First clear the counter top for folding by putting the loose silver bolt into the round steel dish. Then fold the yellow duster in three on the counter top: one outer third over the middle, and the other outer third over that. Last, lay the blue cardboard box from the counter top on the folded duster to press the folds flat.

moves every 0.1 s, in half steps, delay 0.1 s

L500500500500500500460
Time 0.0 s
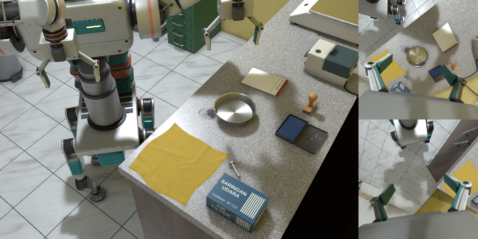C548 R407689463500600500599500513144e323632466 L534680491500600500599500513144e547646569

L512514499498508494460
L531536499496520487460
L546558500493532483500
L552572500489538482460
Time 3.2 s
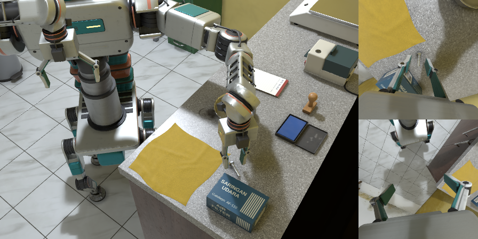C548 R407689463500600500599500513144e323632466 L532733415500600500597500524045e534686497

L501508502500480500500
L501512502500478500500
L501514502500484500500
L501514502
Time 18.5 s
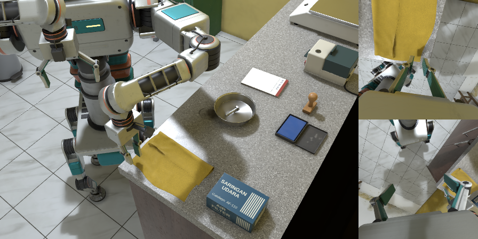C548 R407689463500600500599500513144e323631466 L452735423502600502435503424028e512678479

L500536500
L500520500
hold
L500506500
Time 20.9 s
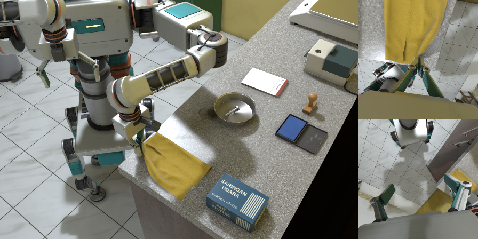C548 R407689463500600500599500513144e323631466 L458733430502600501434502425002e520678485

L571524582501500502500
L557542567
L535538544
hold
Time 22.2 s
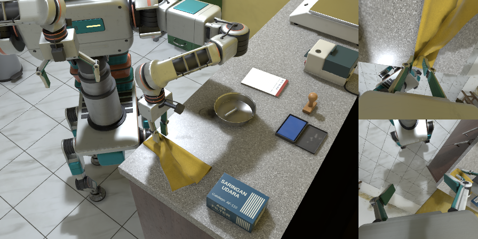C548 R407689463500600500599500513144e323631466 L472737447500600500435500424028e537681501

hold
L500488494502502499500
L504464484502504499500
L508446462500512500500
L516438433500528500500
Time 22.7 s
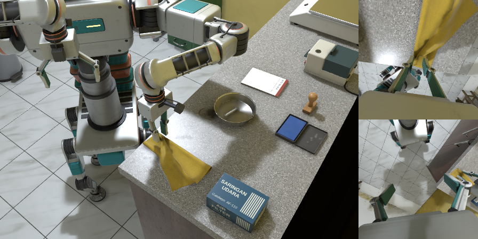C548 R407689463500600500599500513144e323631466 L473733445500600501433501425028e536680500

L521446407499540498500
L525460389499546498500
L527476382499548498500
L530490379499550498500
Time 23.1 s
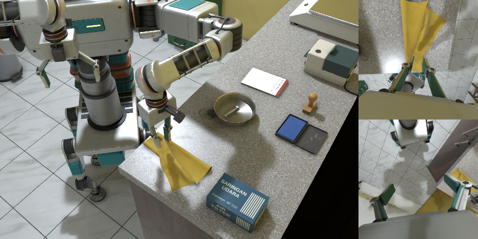C548 R407689463500600500599500513144e323631466 L476725430501600501418501442028e530672495

L530506379499550498500
L529524382499550496500
L525540397499542496500
L518552424497530497500
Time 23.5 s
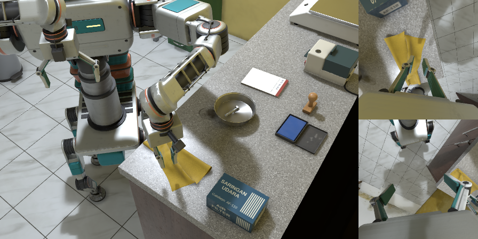C548 R407689463500600500599500513144e323631466 L481726409502600502405503469028e518669485

L512548453498518499500
L506532477
hold
hold
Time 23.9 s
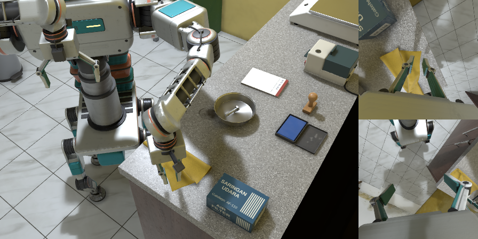C548 R407689463500600500599500513144e323631466 L483733401503600501402503479028e511672480

hold
hold
L501522498
L501542496
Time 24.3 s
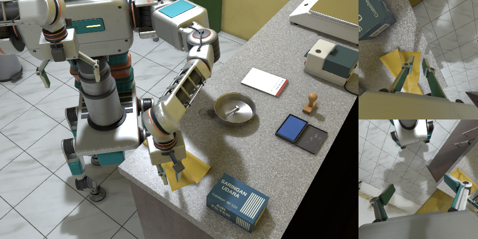C548 R407689463500600500599500513144e323631466 L483733401503600501402503479028e511672480

L501550496
L499540498
L499520498
hold
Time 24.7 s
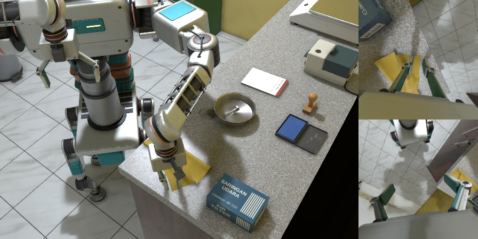C548 R407689463500600500599500513144e323631466 L483740400503600501402503479028e511676479

L500506500
hold
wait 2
L500506500500500500472
hold
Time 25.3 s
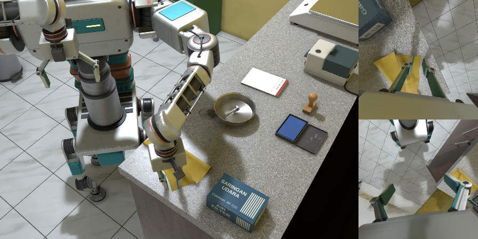C548 R407689463500600500599500513144e323631466 L483740400503600500402503479028e511676479

hold
hold
L500504500
hold
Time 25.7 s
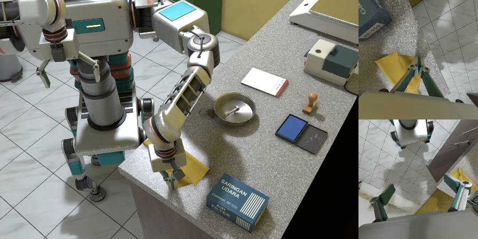C548 R407689463500600500599500513144e323631466 L483741400503600500402503479002e511677479

L500506500
hold
L500508500
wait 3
L513478509500488500500
L530458518501472502500
L557440534499452502500
L580442548499438504500
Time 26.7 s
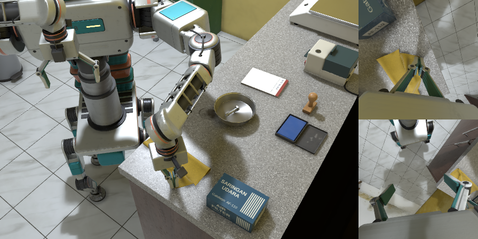C548 R407689462500600500599500513144e323632466 L485738402504600500404503473002e513675480

L595464556499426504500
L602494558501422504500
L590524553501428502500
L573542544501438502500
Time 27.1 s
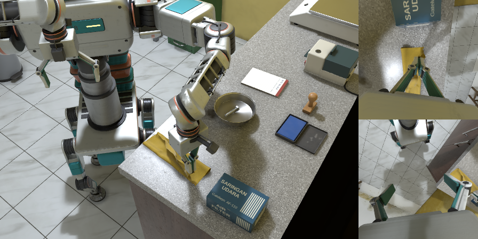C548 R407689463500600500599500513144e323631466 L500731410501600500422501437002e526673490

L545536527500460500500
L522522512
hold
hold
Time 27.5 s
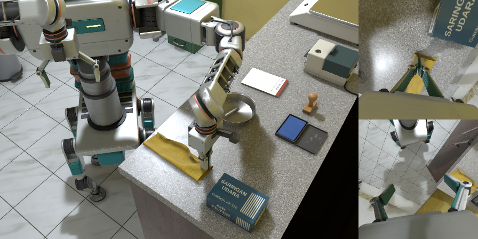C548 R407689463500600500599500513144e323631466 L510737416500600500443500418002e533677497

hold
hold
hold
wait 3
L498502499500500500526
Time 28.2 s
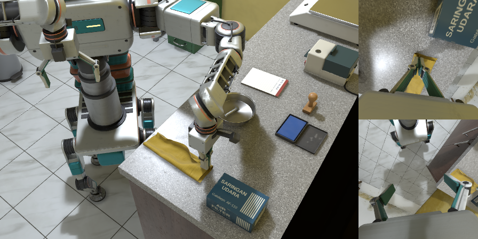C548 R407689463500600500599500513144e323631466 L510737416500600500443500418002e533677497

hold
hold
L500500500
hold
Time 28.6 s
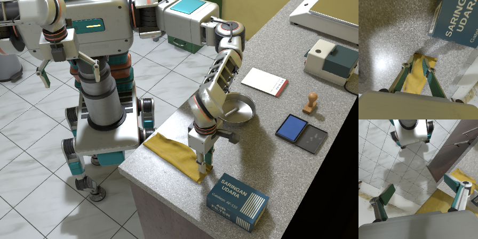C548 R407689463500600500599500513144e323631466 L509737416500600500443500418028e533678497

hold
L502488499
L501468498
L506444490499500498500
L510426483496500493500
L518420468490500488500
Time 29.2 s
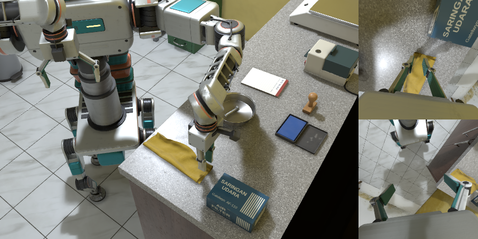C548 R407689463500600500599500513144e323631466 L510733415500600500443500418028e532675496

L528426453487502485500
L528444453489502484500
L518468468
hold
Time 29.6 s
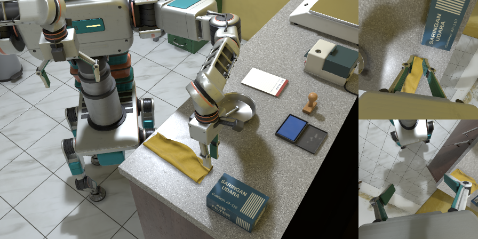C548 R407689463500600500599500513144e323631466 L514720409508600494443500418028e528668494

hold
hold
hold
L515494473491502490540
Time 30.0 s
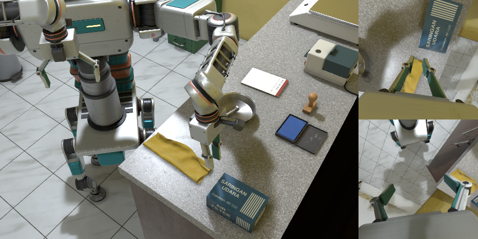C548 R407689463500600500599500513144e323631466 L515718407510599493442500418028e527667493

L534492443483502478540
L550500411474504466540
L560514396470504459540
L556532403471506463540
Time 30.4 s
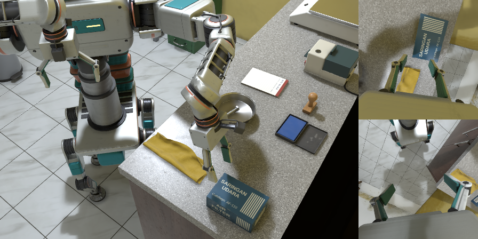C548 R407689463500600500599500513144e323631466 L520718397523596483441500419074e524667490

L545540423477504469540
L526532453484502480528
L512518478
hold
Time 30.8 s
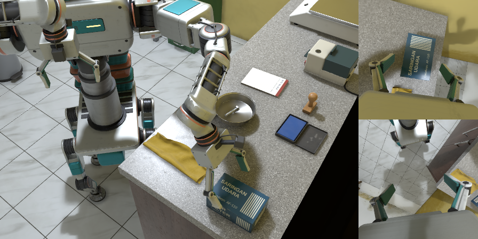C548 R407689463500600500599500513144e323631466 L527723385538588471440500420136e520672486

hold
hold
hold
hold
hold
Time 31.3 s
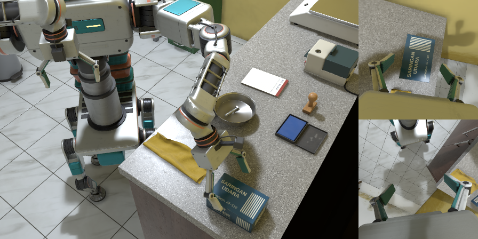C548 R407689463500600500599500513144e323631466 L527724384539587470440499420136e520673486

hold
L502500499
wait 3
L506532498502498499500
L512560497502496499500
